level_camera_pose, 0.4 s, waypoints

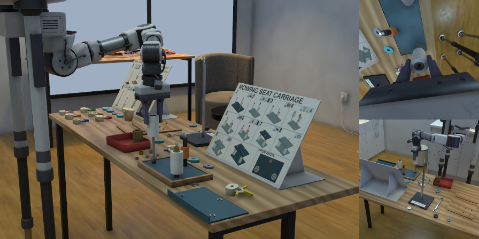R -90 367 1584, 1 100 1, -86 1 -50, 39. Base. Camera 539, 0 23 97, 100 0 0
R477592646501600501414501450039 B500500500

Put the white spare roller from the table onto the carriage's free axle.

R477607646500600500413500450030
